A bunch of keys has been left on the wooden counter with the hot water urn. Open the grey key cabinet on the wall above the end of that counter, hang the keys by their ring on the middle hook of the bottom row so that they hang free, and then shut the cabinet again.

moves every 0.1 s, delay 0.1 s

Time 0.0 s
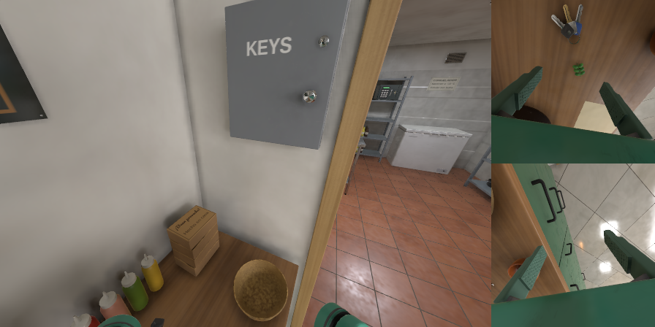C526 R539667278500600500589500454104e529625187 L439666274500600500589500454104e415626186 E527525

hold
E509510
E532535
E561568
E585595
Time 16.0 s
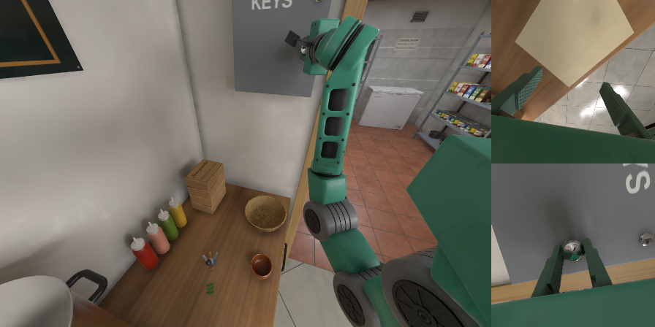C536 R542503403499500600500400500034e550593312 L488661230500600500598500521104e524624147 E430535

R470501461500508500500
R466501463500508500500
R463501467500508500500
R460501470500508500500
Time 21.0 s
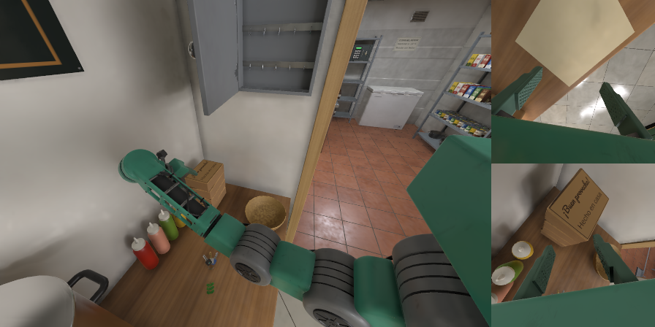C536 R439618375521576561578449537067e503601295 L488662230500600500598500521104e525625146 E430535

R515558459482511514500
R519552453482512513500
R521546448481512512500
R524540444481513510500
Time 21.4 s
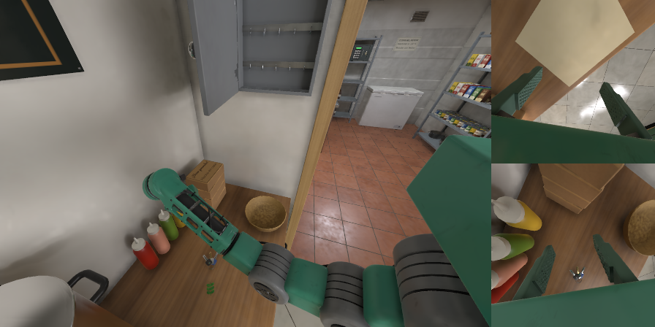C536 R446642357511592537592476532067e514616290 L488662230500600500598500521104e525625147 E430535

R525534442481513508500
R526529440481513507500
R525527443482513506500
R518533459487509504500
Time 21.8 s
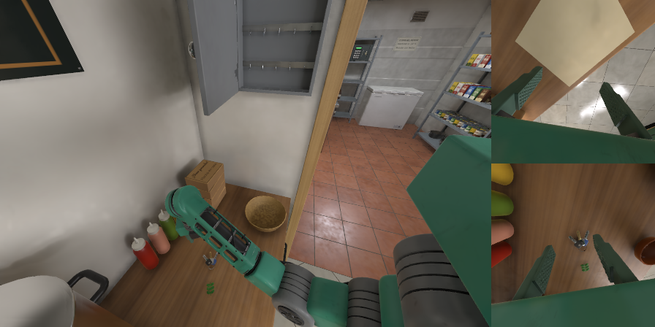C536 R456656332502599510598496518067e528628283 L488662230500600500598500521104e525625147 E430535

R510539477492505502500
R504535491
R501525498
R499512501
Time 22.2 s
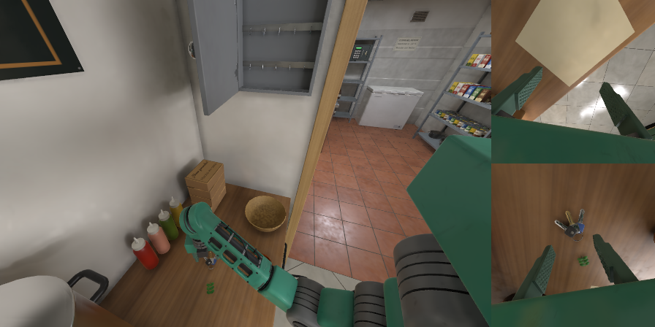C536 R460671323500600500599500511067e537637278 L488662229500600500598500521104e525625147 E430535

hold
hold
hold
R502510503500491500500
R503519506500483500500
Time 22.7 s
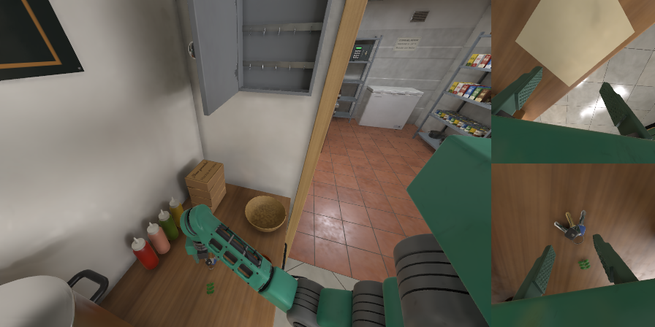C536 R460673323500600500599500511067e538638277 L488662230500600500598500521104e525625146 E430535

R503522506500484500500
R501520504500488500500
R501517502500494500500
R501514501500498500463
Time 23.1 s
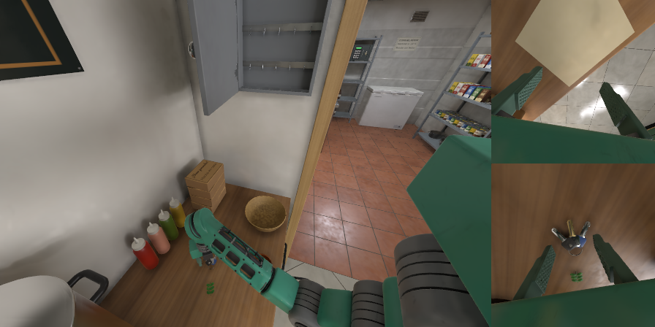C536 R461681325500600499595500532067e539640277 L488662230500600500598500521104e525625146 E430535

R500508501
R500506500
hold
hold
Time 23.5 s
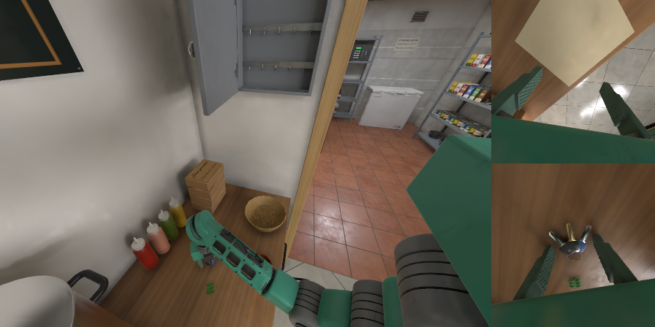C536 R461684325500600500594500534065e540640277 L488662230500600500598500521104e525625146 E430535

hold
hold
R501503500500500500500
hold
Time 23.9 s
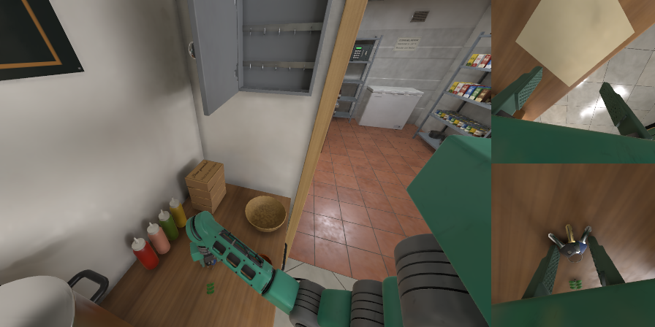C536 R461684325500600500594500534050e540640277 L488662230500600500598500521104e525625146 E430535

hold
R501491500
R502477500501499500500
R504460501503495499500
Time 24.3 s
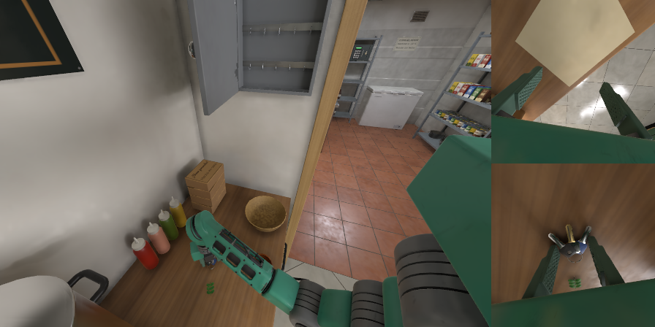C536 R461682325500600500594500534049e540640277 L488662229500600500598500521104e525625147 E430535

R509453501506489496500
R516447503511479493500
R522445506515471490500
R525444509516468487500
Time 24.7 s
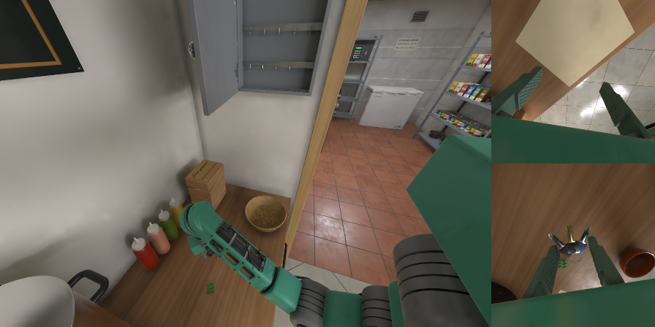C536 R466661326505599513584489554049e539636276 L488662230500600500598500521104e525625146 E430535

R526444512516468484500
R526443515516468482500
R526443517515470480500
R525442520514471478500
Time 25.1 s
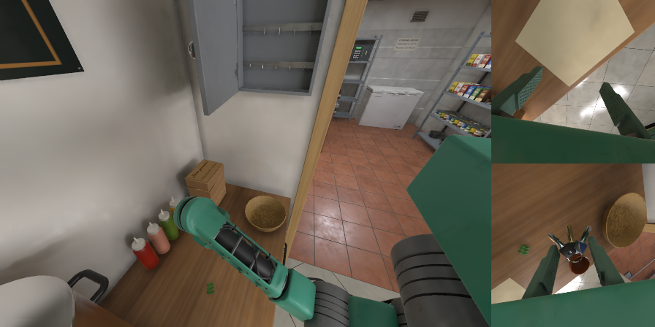C536 R477638332514591540545458579049e544625272 L488662229500600500598500521104e525625147 E430535

R524442522514472476500
R524442524513473474500e504488497
R524443525512475472500e500497499
R524444527512477471500e499500501
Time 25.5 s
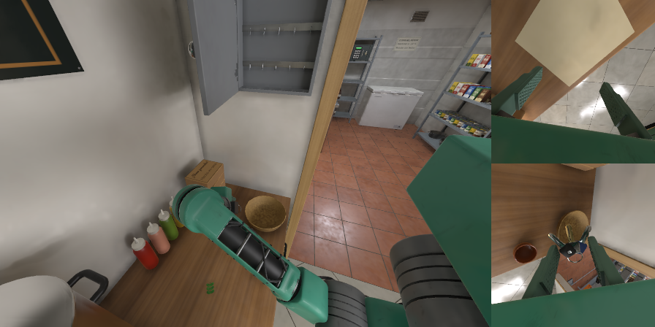C536 R488613341523574563493437577049e547617269 L488662229500600500598500521104e525624147 E430535

R523444528512478469500e499500502
R523444528511481468500
R522443529511483467500
R521444531510485466500
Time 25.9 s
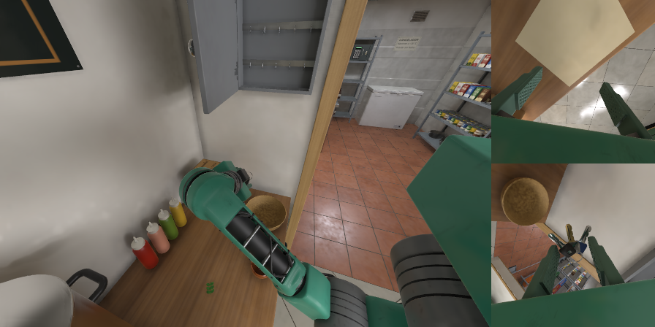C536 R498588353529551581443442557049e546615270 L488661229500600500598500521104e525624147 E430535

R520446532510486464500
R520446534510489463500
R519447534510491464500
R518447537508493467500
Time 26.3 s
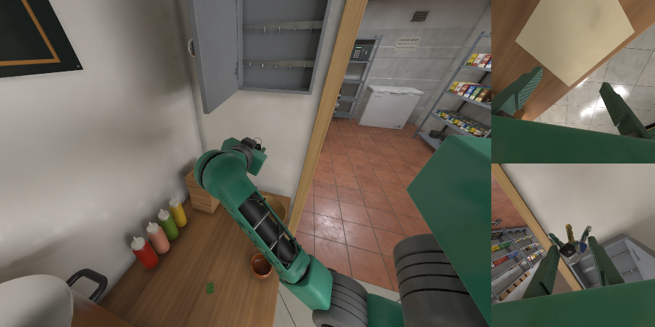C536 R507565367533523592411476538049e546614272 L488661229500600500598500521104e524624147 E430535

R518448539507495472500
R517450542506497479500
R516453544504498486500
R514457547502499493500
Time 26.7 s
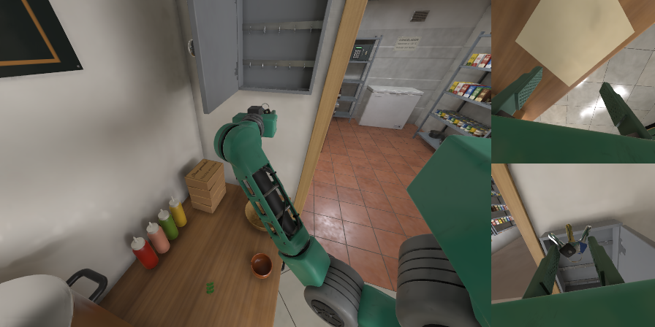C536 R514543384533503594406508533049e544610278 L488661229500600500598500521104e525624147 E430535

R513460550
R510466551501499500500
R508472551
R507482544
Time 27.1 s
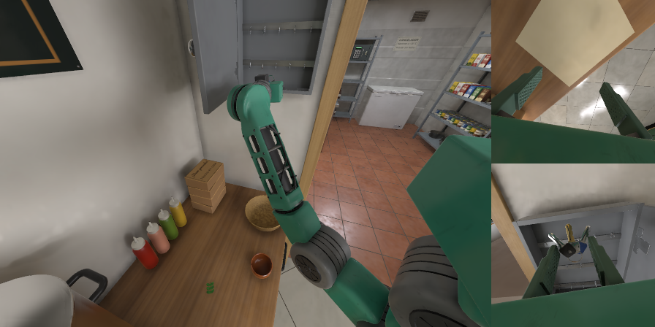C536 R520527405533500594406512533049e539599293 L488661230500600500598500521104e525624147 E430535

R507489536
R506496528
R505499521
R503502512
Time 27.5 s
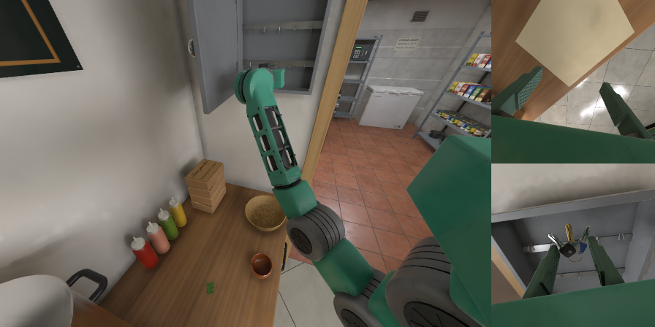C536 R523522419532500595406512532049e537591303 L488661230500600500598500521104e525624147 E430535

hold
hold
hold
R502499507
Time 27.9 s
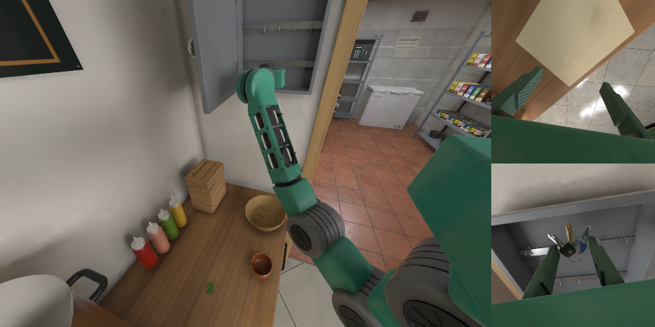C536 R524523421532500595406511532049e538591304 L488661229500600500598500521104e525624147 E430535

R505499514
R506500516
R505501514500500501500
R504501512
